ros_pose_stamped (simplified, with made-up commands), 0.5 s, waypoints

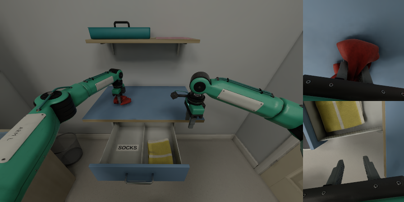R 526 -187 906, 0 0 -100, 100 -1 0, 45. L 821 232 837, 3 0 -100, 99 -16 3, 21. Base. Head 0 33. Camera 145 0 1282, 83 0 -55, 0 -100 0
right_pose: {position: {x: 0.5264, y: -0.1865, z: 0.9061}, orientation: {x: 0.710, y: 0.704, z: 0.002, w: 0.001}}
right_gripper: {position: 0.0446}
left_pose: {position: {x: 0.8210, y: 0.2321, z: 0.8374}, orientation: {x: 0.761, y: 0.649, z: 0.013, w: 0.009}}
left_gripper: {position: 0.0208}
base: {forward: 0.0000, left: 0.0000, turn_left: 0.000}
head: {pan: -0.001, tilt: 0.579}

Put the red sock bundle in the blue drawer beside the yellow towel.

right_pose: {position: {x: 0.5265, y: -0.1867, z: 0.9060}, orientation: {x: 0.710, y: 0.704, z: 0.002, w: 0.001}}
left_pose: {position: {x: 0.8210, y: 0.2324, z: 0.8364}, orientation: {x: 0.761, y: 0.649, z: 0.012, w: 0.009}}
left_gripper: {position: 0.0169}
base: {forward: 0.0001, left: 0.0000, turn_left: 0.000}
